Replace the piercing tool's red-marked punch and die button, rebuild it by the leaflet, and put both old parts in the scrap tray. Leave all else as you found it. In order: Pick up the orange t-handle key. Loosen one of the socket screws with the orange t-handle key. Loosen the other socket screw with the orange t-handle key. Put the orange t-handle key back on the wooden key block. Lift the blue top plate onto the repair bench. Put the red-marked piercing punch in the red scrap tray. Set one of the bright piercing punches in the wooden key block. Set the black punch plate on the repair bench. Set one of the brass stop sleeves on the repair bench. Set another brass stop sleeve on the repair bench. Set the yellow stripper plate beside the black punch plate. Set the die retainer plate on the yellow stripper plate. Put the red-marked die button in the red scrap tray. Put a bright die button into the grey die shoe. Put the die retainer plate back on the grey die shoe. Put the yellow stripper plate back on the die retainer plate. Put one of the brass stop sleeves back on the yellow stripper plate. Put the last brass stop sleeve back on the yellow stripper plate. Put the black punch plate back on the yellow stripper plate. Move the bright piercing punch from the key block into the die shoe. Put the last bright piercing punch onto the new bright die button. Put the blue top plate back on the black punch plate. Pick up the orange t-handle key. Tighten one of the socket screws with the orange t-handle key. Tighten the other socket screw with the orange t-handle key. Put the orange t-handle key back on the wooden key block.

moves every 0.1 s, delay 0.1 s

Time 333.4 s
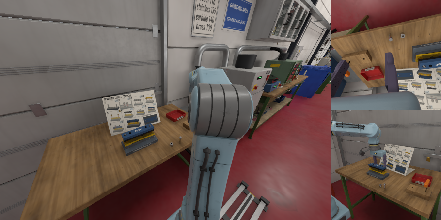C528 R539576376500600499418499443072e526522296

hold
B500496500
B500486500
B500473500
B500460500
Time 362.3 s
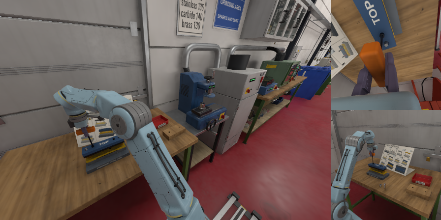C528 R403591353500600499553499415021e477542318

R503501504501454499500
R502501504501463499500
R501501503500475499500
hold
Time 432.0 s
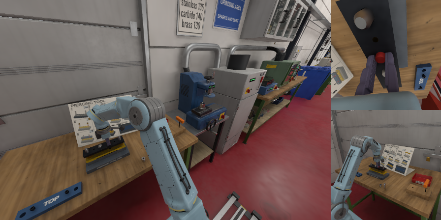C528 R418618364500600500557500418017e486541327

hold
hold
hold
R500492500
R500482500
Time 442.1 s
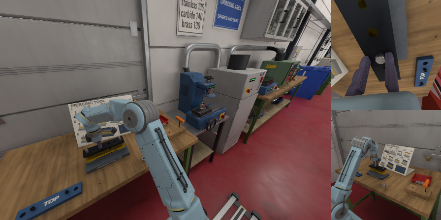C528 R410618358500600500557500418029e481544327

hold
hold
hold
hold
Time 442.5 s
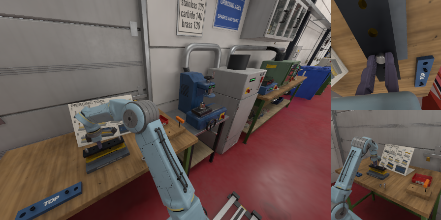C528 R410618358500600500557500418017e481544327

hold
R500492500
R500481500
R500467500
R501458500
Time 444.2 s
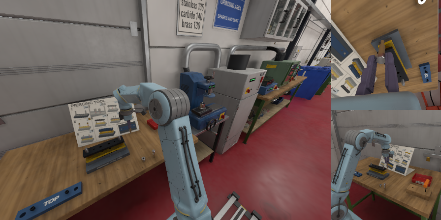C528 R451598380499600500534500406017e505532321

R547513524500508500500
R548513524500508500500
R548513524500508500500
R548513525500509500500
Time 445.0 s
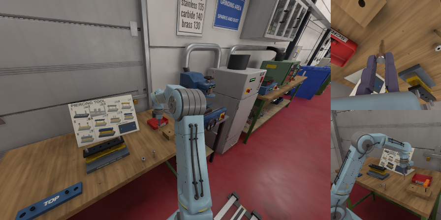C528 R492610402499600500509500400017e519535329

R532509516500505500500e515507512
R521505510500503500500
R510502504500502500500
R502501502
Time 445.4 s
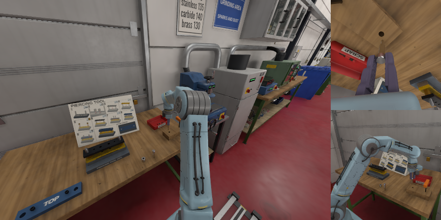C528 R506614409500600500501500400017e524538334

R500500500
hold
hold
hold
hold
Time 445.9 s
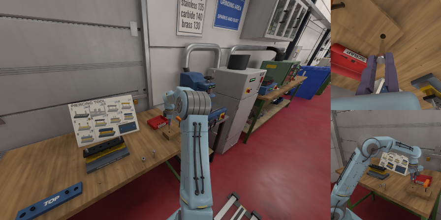C528 R507614410500600500500500400017e525538334

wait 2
R500506499
R501514499
R501518499
R501517500
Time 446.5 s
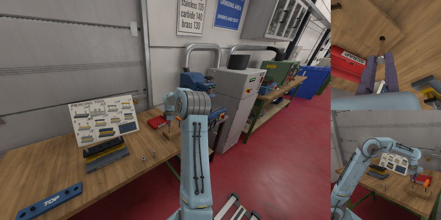C528 R507618410500600499500499400017e525538335

R500516500
R500516500
R500515500
R500513500
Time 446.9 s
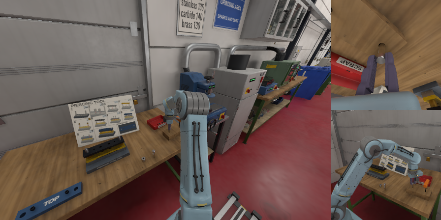C528 R507625410500600500500500400017e525540337

R500507500
hold
R500501500
hold
R500501500500500500511
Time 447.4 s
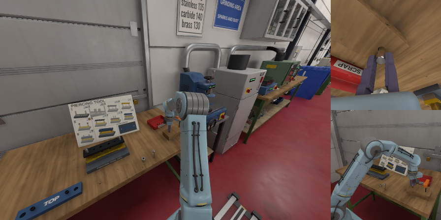C528 R507628410500600500500500400017e525541338

hold
R500500500
hold
hold
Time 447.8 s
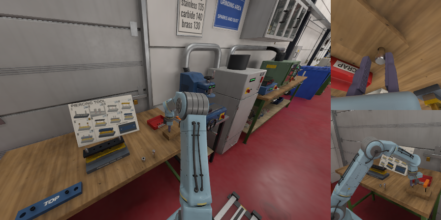C528 R507628410500600500500500400028e525541338

hold
R500492499
R498484497500499500538
R485481491500497500500
R471483484500495500500
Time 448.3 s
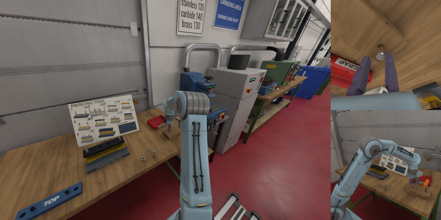C528 R507624409500600500501500400028e525540337

R460487478500493500500
R456492475500492500500
R453496474500491500500
R453497474500491500500
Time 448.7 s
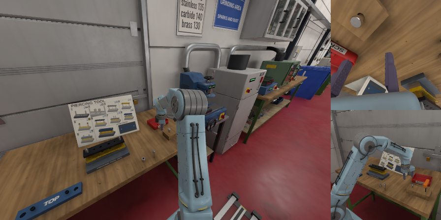C528 R492619400500600500510500401066e519535330

R454497475500491500500
R454497475500491500500
R454497474500492500500
R454497475499492500500
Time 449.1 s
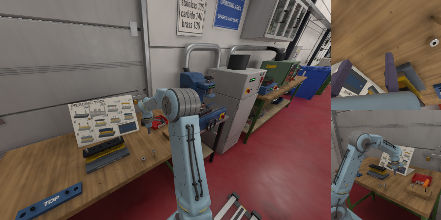C528 R474618390500600500523500403066e512533325

R453497474499491500500
R453497474500491500500
R454497475500492500500
R454497475500492501500
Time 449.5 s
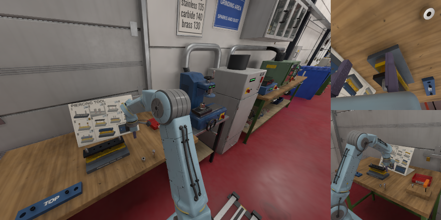C528 R451616377500600500537500407066e504533323

R454497475500491501500
R454497474500491500500
R456498475500492500500
R460497477500492500500
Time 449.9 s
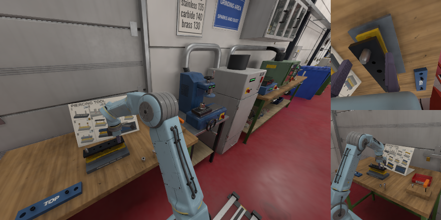C528 R433615367500600500547500412066e495536323

R470498483500494500500
R480499490500497500500
R491499495
R497500498
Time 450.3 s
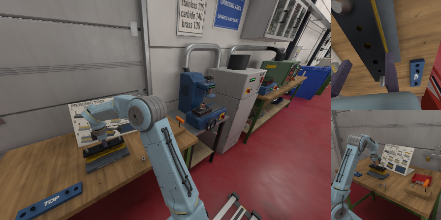C528 R418614358500600500556500417066e487538322

hold
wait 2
R501500500500499500500
R501500501
hold
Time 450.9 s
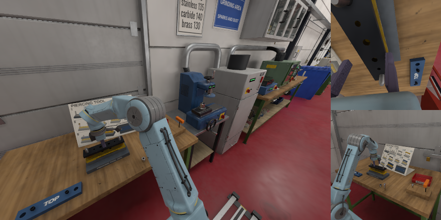C528 R417614357500600500556500417066e487539322

hold
hold
R500507500500500500497
R500514501
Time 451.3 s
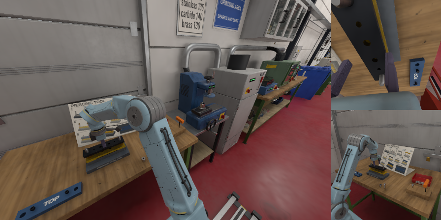C528 R417614357500600500557500418066e487539322

R499517502
R499516502
R499510501
R500503500
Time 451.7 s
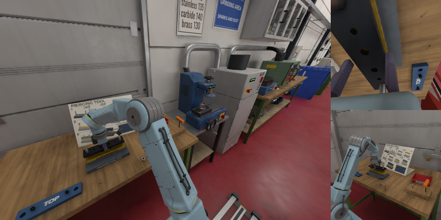C528 R417620358500600500557500418063e485540324

R500500500500500501500
R500500500500501501460
R500500500500500500460
R500500500500500500460
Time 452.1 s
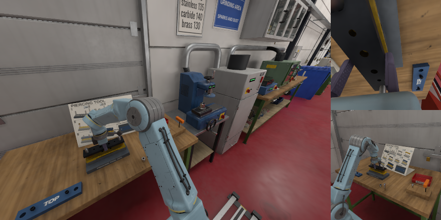C528 R417621358500600500556500417060e486540324

R500500500500500500460
R500500500500500500490
R500500500500500500490
R500500500500500500490
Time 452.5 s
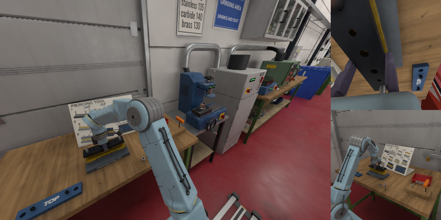C528 R417621358500600500557500418054e486541324

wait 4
R500494500
R500489500
R500483500
R500481500
R500478500
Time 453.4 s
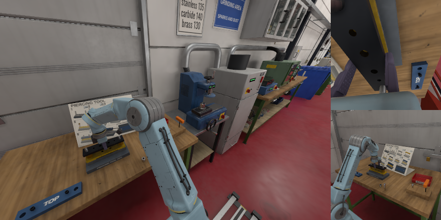C528 R417619358501600499557499418054e486540324

R500477500
R502473496
R506473491
R514489479
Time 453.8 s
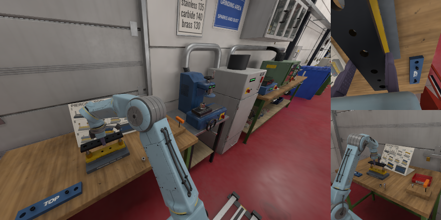C528 R417609357500600499557499418054e488538321

R520511468
R524523463
R523525464
R522528466
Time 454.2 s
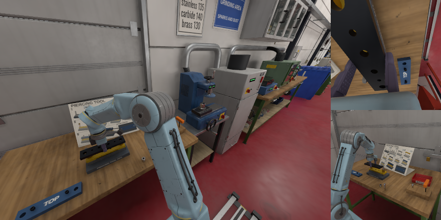C528 R425612345500600499557499418054e494532313

R521531468
R516536476
R510540484
R505536492
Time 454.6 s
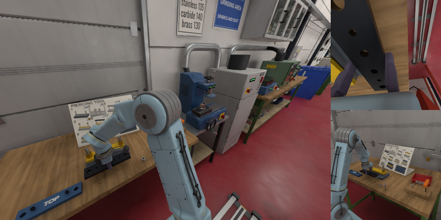C528 R434627332500600499557499418054e496529309

R502527496e490509513
R501518499501501501500e493507511
R501512501e494505506
R500504500e496502501
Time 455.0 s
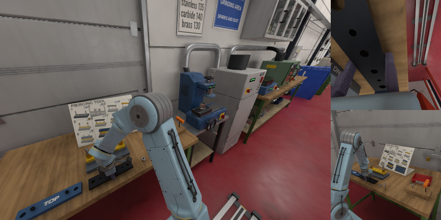C528 R436642329500600499556499417054e492533314

Re499501499
hold
hold
R500501500500500500510
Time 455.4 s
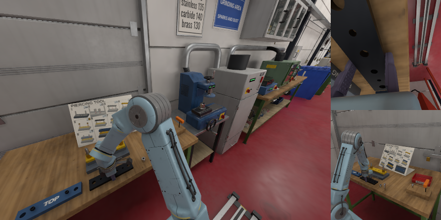C528 R436643330500600500556500417054e491533315

R500501500500500500509
R500500500
hold
hold
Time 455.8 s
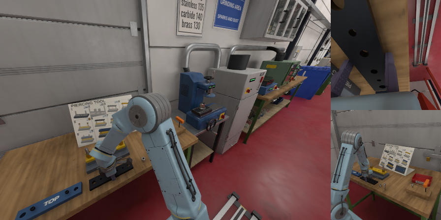C528 R435643330500600499556499417063e491533315

hold
hold
R501492499
R501482499
R501468501
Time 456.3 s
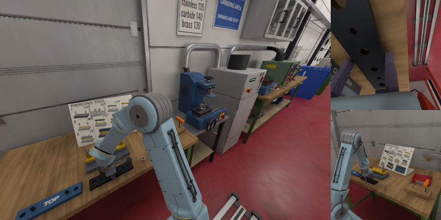C528 R436640329500600500556500417063e492533314

R500458506500500500477
R500454514
R499454524
R498462535500499500500
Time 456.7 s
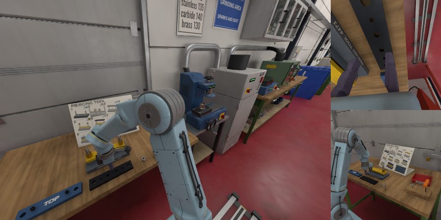C528 R436622334500600500556500417043e499528308

R498470543
R498479549
R498485552
R497491551
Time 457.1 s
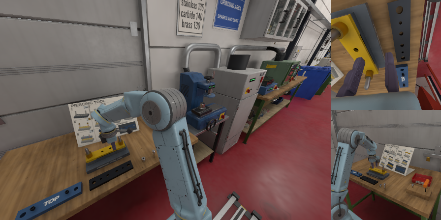C528 R434611350499600500556500417040e501529313

R497495547
R498501534
R499505521
R500504510
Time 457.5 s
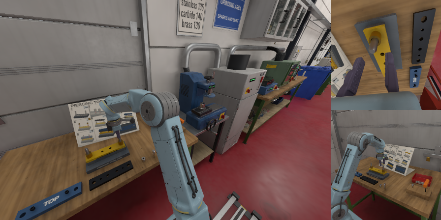C528 R433609370499600499556500417040e497535324

hold
hold
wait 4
R499500499
hold
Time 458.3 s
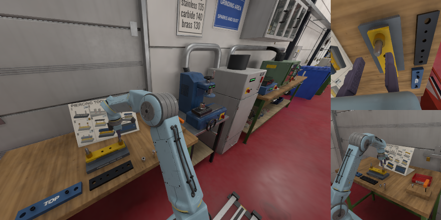C528 R433609372499600500556500417040e497537325

hold
hold
R500507501500500499497
R500516501
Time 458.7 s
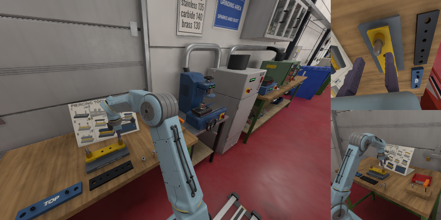C528 R433609372499600500556500417040e496537325

R500526501
R500531500
R499528500
R498519501
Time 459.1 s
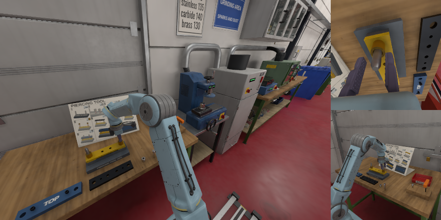C528 R433620372500600500556499417037e495539328

R499509501
hold
hold
R500499500500500500463
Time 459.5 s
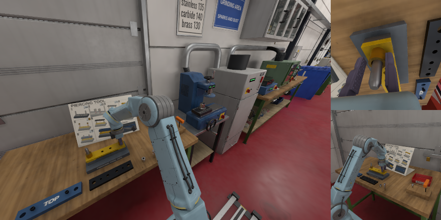C528 R432625372500600500556500417037e494541330

hold
hold
hold
hold
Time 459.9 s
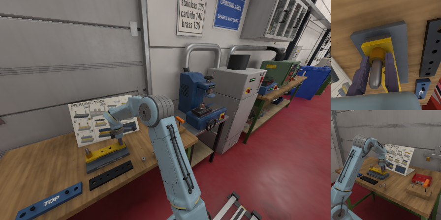C528 R432625372500600500556500417028e494540330

hold
hold
hold
R500493500
R500484500
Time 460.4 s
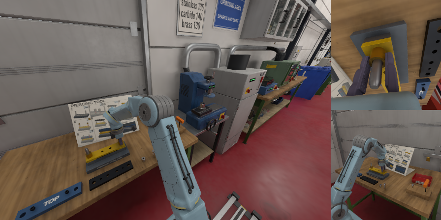C528 R432625372500600500556500417027e494540330

R500472499
R500464500
R500457500
R503459502
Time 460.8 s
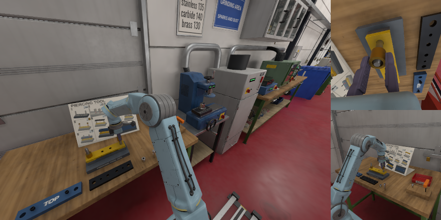C528 R432616372500600500556500417027e495538327

R514476508
R525500516500500500500
R529520520
R528532519
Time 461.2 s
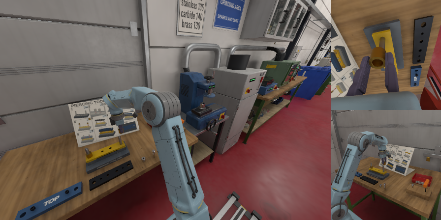C528 R438604376500600500557500417027e499536325

R523540515
R519544512
R512545508
R507544505
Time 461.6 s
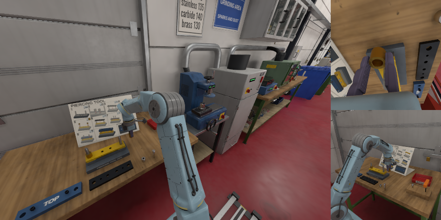C528 R448620383500600500556500417027e502538330

R503536502
R501528501
R500520500
R500514500
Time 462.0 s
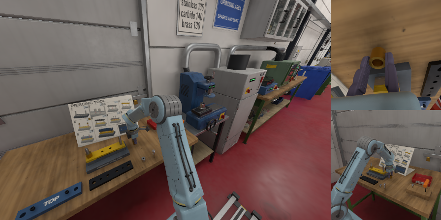C528 R450636384500600500556500417027e501543337

R500507500
hold
R500501500
hold
R500501500500500500510
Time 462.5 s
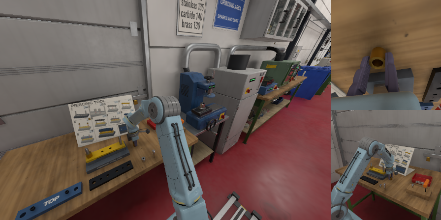C528 R450640384500600500556500417027e500544338

hold
R500500500
hold
hold
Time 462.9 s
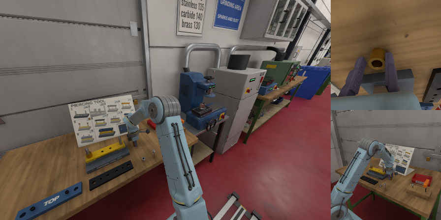C528 R450640384500600500556500417037e500544338

hold
R500492499
R500482499
R500469498
R498459497
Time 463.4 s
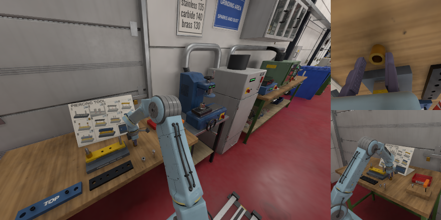C528 R450636384500600500556500417037e501543336

R492454494
R484454490500500500503
R474462483
R466471477
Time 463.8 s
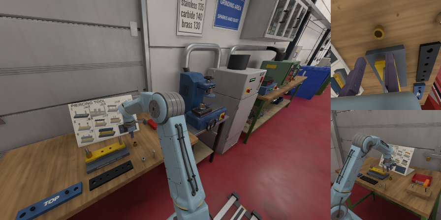C528 R448620382500600500556500417037e502537329

R460484474
R457493472
R455499470
R457501471
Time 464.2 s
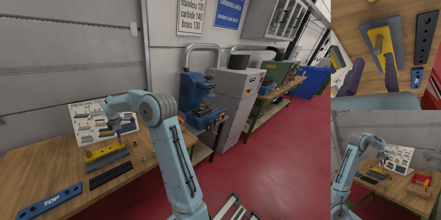C528 R430609370500600500557500418040e494537324

R456501471
R456501471
R458501472
R463501475
